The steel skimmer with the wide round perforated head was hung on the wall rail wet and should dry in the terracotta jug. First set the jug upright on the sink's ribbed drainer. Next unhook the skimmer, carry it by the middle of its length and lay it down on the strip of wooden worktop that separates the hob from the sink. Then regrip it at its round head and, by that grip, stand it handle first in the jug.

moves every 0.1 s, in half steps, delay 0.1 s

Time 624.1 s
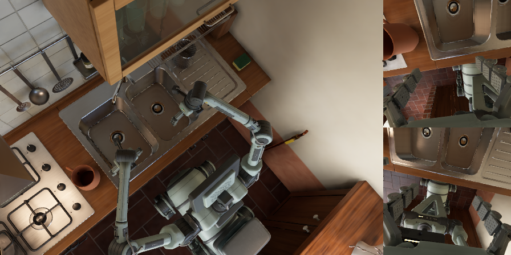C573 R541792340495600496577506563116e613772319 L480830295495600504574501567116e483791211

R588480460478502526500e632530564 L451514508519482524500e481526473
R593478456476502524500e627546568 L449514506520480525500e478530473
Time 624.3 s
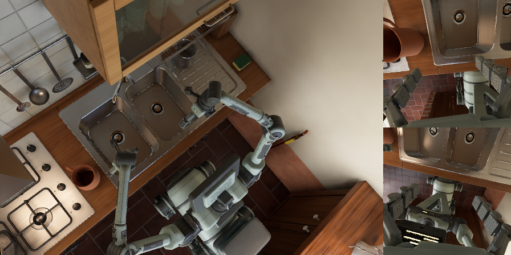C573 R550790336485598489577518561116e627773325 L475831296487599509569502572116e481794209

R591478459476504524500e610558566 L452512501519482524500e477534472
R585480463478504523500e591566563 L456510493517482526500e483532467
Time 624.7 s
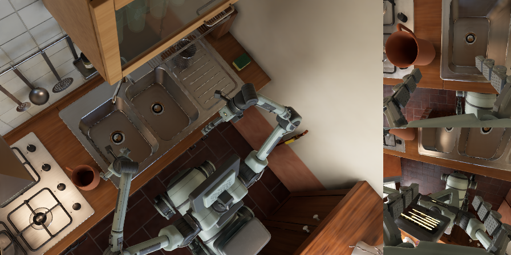C573 R570785327467591475573542555116e651785339 L464834295466592520558504581116e477801203

R529492485490500505500e520526520 L469510468519484527500e487542454
R510498495496500502500e505510510 L473510461518486529500e485548453
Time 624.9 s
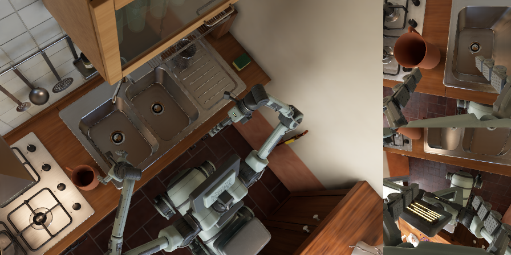C573 R574784325463588471571548552116e657790343 L461835292455586524553503585116e475805198

L478508455516488530500e488554450
R500500500 L482506450516488530500
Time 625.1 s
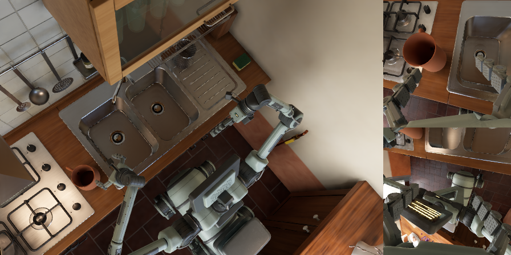C573 R575784325462587470571548551116e658791344 L458836288445579528548503588116e474810193

L485506447515488529500
L485506450515488526500e493558459
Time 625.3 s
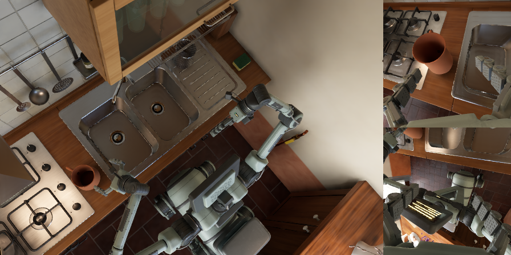C573 R575784325462587470571548551116e658792344 L456836282435570530544502590116e473816187

L489504461513490522500e492552472
L491504471510492516500
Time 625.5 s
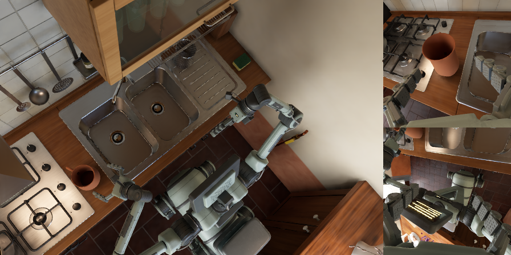C573 R575784325462588470571548551116e658791344 L455837277427561531540501592116e472823182

L496502483505496510500
L498500493
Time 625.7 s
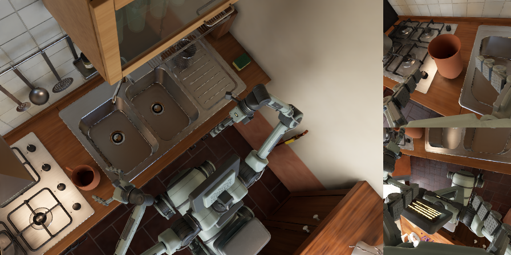C573 R575784325462588470571548551116e658791344 L454837274423556531538500593116e472827179

hold
L500500500
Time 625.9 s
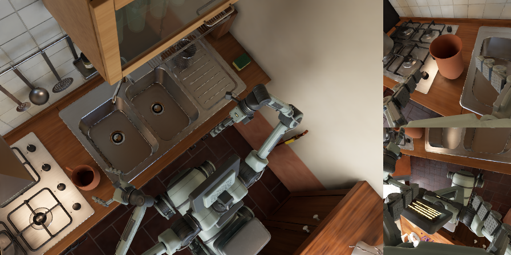C573 R575784325462588470571548551116e658791344 L454837274423555532538500593116e472829178

hold
L490510505
L474524512
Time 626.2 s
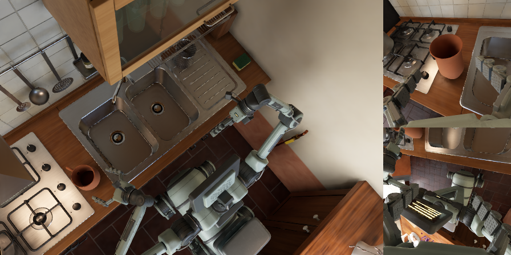C573 R575784325462588470571548551116e658791344 L454837274423556531538500593116e472828178

L456536517
L448542521
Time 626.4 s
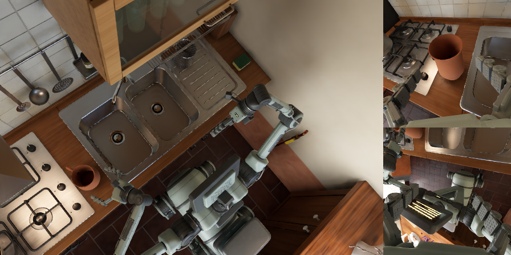C573 R575784325462588470571548551116e658791344 L451840275423556531538500593116e472830179

L446544522
L445546524500500500491
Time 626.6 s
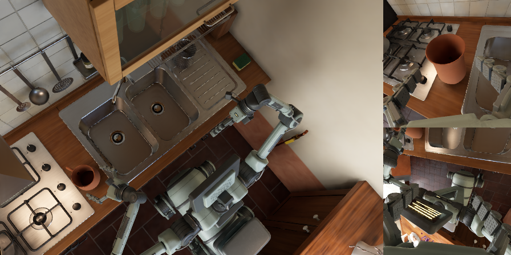C573 R575784325462588470571548551116e658791344 L445844277423556531537500593116e471832179

L450540521
L460532516
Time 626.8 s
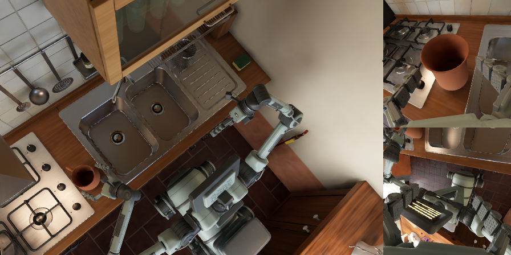C573 R575784325462588470571548551116e658791344 L439849280423556531537500593116e470834179

L477518509
L492508503
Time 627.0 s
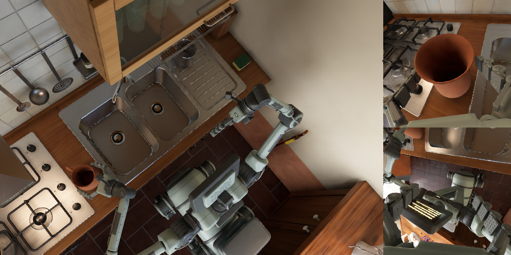C573 R575784325462588470571548551116e658791344 L435853282423556531537500593113e469835180

hold
L500500500500500500463
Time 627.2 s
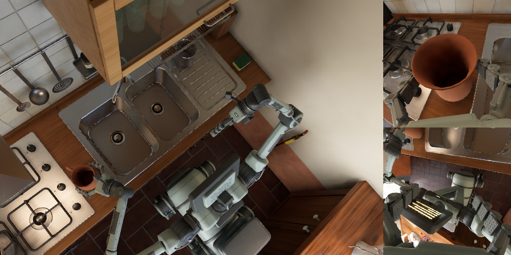C573 R575784325462588470571548551116e658791344 L434854282423556531537500593107e469835180

L500500500
hold
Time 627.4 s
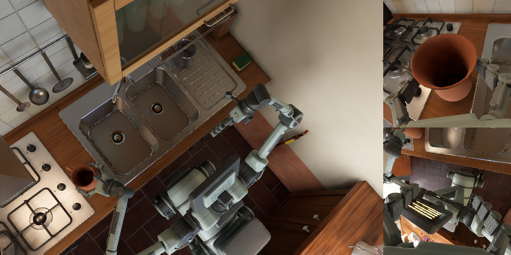C573 R575784325462588470571548551116e658791344 L434854282423556531537500593103e469835180

hold
hold
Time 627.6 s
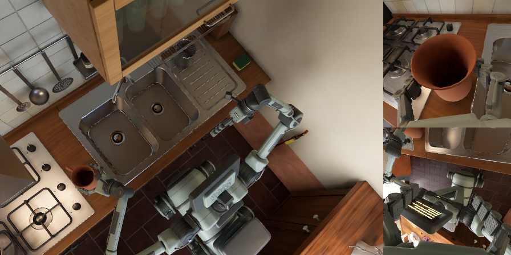C573 R575784325462588470571548551116e658791344 L434854282423556531537500593093e469835180

hold
L506478502e502484504
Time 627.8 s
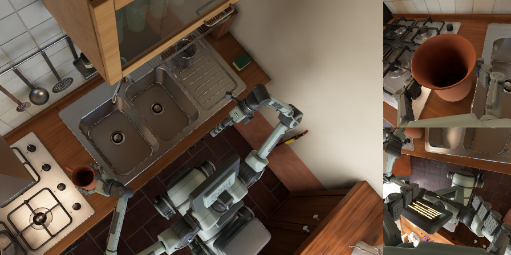C573 R575784325462588470571548551116e658791344 L434854282423556531537500593093e469835180

L512454508500504500500e503474508
L523430520502508501500e503464515
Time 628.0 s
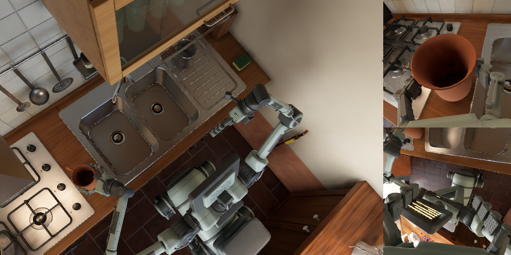C573 R575784325462588470571548551116e658791344 L434851283423556531538500593093e469834181

L536430531502512501500e502458523
L555448550500518503500e501456530
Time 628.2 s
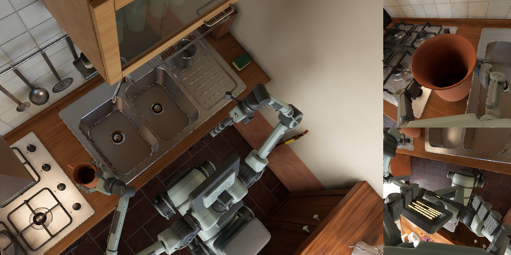C573 R575784325462588470571548551116e658791344 L437844285425557534541500591093e470830182

L568470565500522503500e500458534
L577484572502526501500e498460538
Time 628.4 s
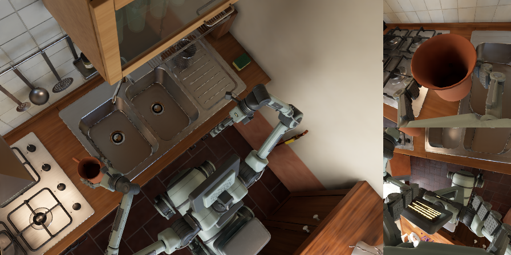C573 R575784325462588470571548551116e658791344 L444840291427556539548501588093e470825185

L580490572502526501500e498462538
L582496571502526501500e502462544
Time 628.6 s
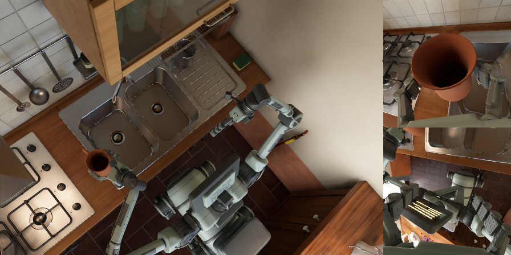C573 R575784325462588470571548551116e658791344 L453838299431556546556500583093e470820190

L582496574502528501500e502464547
L581494575500528500500e504464551
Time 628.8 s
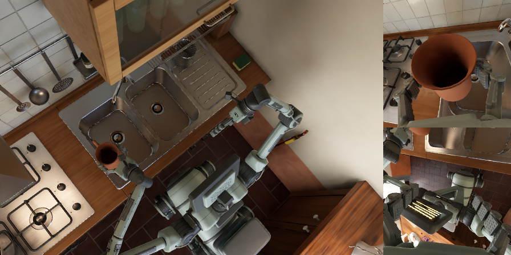C573 R575784325462588470571548551116e658791344 L462838307436556553564500577093e470816195

L580494572500528500500e505466552
R500500500 L580494572501528498500e505470555
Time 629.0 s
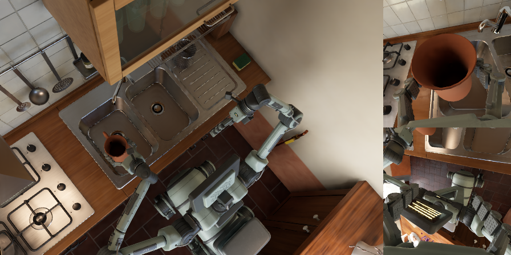C573 R575784325462588470571548551116e658791344 L471838316442556559572500570093e470812201

L583494572503528500500e507472556
L583496572502528501500e509474560
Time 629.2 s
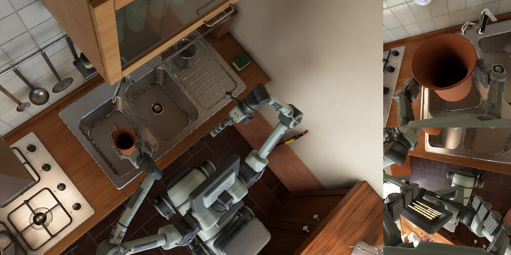C573 R575784325462588470571548551116e658791344 L480837324449556565579500562093e471808207

L582494571502528501500e513476561
L582494571500526500500
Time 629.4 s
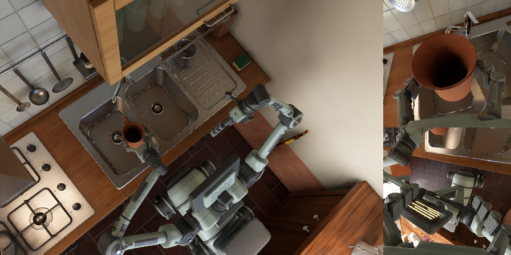C573 R575784325462588470571548551116e658791344 L489837332456556570585500553093e472805214

L583494569501526498500
L584494571503528500500
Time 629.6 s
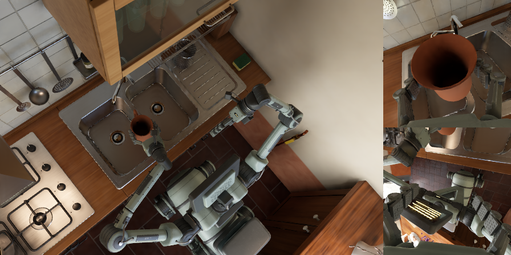C573 R575784325462588470571548551116e658791344 L498837340463556574589500545093e473802221

L583496569502528501500e517488563
L584496568500528500500e522488564
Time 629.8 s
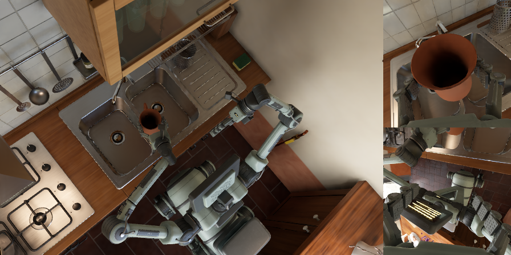C573 R575784325462588470571548551116e658791344 L507837347471556578594500535093e475801229

L586496566501528498500e522492564
L583496566503526500500
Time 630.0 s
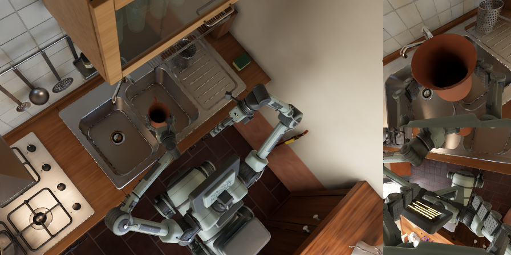C573 R575784325462588470571548551116e657791344 L517837355479557580597500525093e477800236

L583498566502526501500
L586496566502528501500
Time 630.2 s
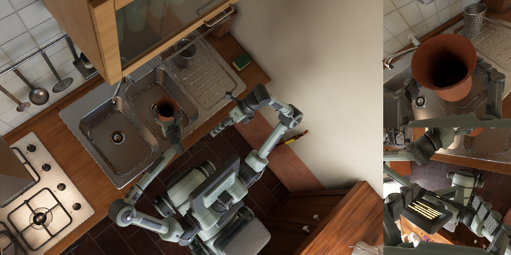C573 R575784325462588470571548551116e658791344 L526837362487556582599500516093e480799244

L585496563503528500500
L585496563503526500500e532508564
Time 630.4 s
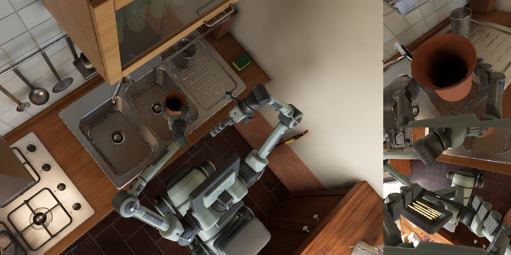C573 R575784325462588470571548551116e658791344 L536837369496556582600500505093e483800252

L584498565501526498500e537510567
L587498565501526498500e537516567
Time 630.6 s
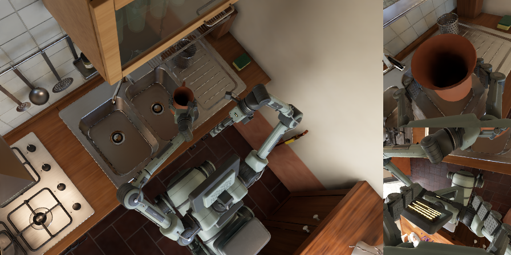C573 R575784325462588470571548551116e658791344 L546837376504556583600500495093e487801259

L585496563503526500500e539522568
L585498563503528500500e542526568
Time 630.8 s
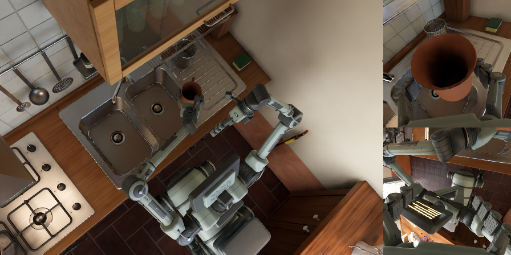C573 R575784325462588470571548551116e657791344 L556837384513556582599500485093e491802267

L585498563503528500500
L584498565503526500500
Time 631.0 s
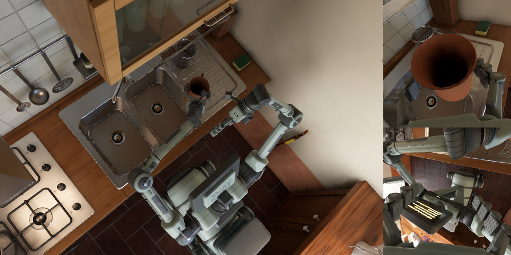C573 R575784325462588470571548551116e657791344 L566838391522556580597500474093e496805275

L583498564503526500500
L576506558503524500500
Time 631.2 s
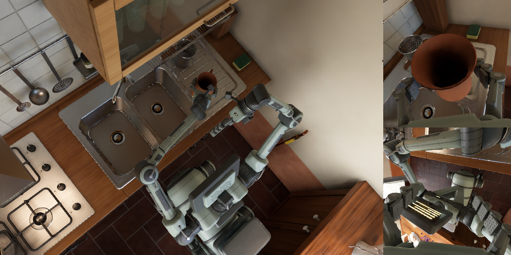C573 R575784325462588470571548551116e658791344 L575838398529556577594500465093e502809283

L568514553503520500500
L548518539503514500500
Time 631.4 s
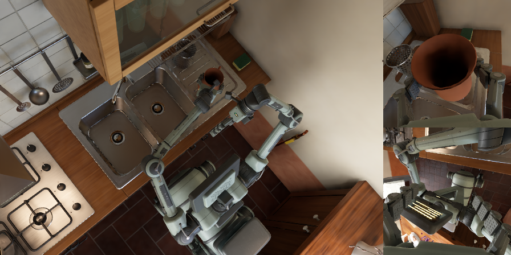C573 R575784325462588470571548551116e658791344 L584839404536556574590500456093e508815290

L527520526501510498500
L508510512
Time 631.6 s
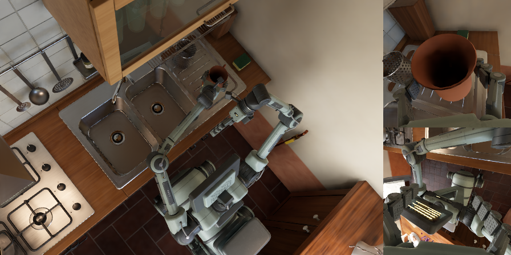C573 R575784325462588470571548551116e657791344 L589842408540556573588500452093e514819295

L500502503
hold
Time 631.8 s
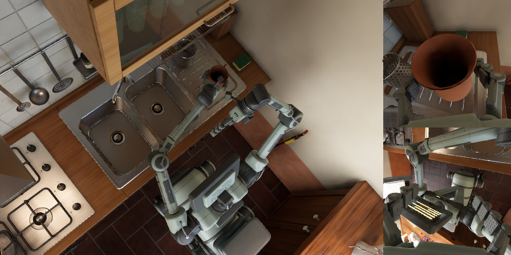C573 R575784325462588470571548551116e658791344 L590843409541556572587499451093e515822296

hold
hold
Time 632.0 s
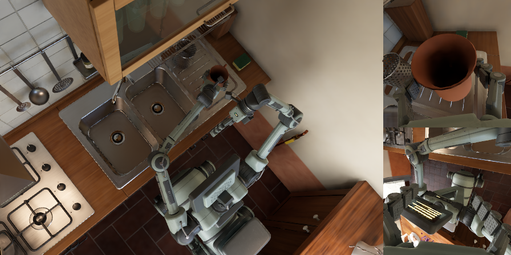C573 R575784325462588470571548551116e658791344 L590843409541556572587499451093e515822296

hold
L497496500
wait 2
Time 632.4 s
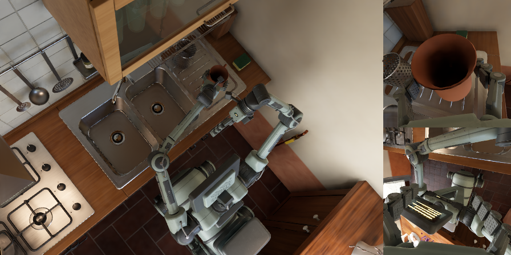C573 R575784325462588470571548551116e658791344 L590843409541556572587500451093e515822296

hold
L500514497
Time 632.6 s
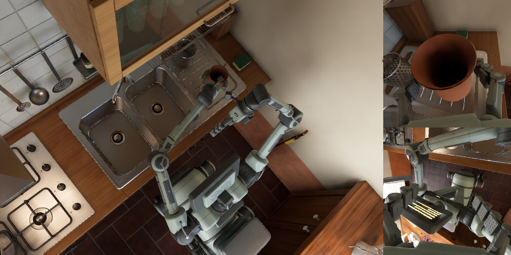C573 R575784325462588470571548551116e658791344 L590843409541556572587499451093e515822296

L500530497
L498536499
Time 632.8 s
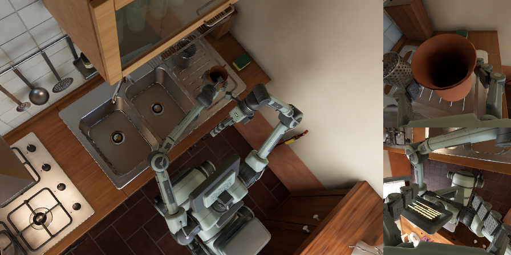C573 R575784325462588470571548551116e658791344 L590845409541556572587500451093e514822296

L497532500
L498526499
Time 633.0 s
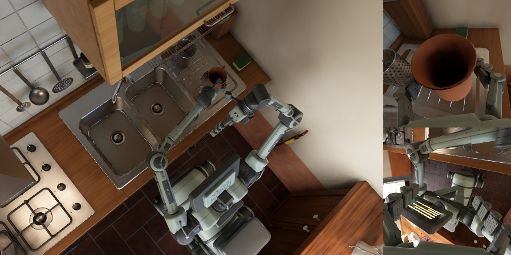C573 R575784325462588470571548551116e658791344 L589850409541555572587500451093e513824296

L501520498
L501514498
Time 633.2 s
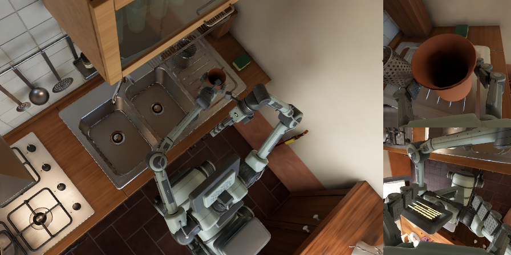C573 R575784325462588470571548551116e658791344 L589852409541555572587499451093e513825297

L501510498
L498504499
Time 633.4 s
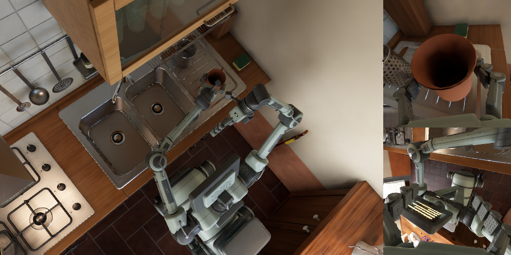C573 R575784325462588470571548551116e658791344 L590854409541555572587499451093e513826297

hold
hold
hold
